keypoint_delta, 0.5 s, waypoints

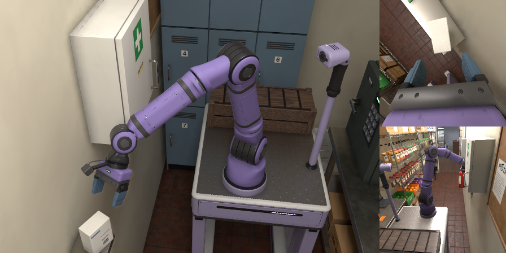R -245 897 783, -29 87 -40, -81 0 59, 77. Camera 2168, 1 62 78, 100 -1 0

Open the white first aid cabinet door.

R474572466496498502506499493
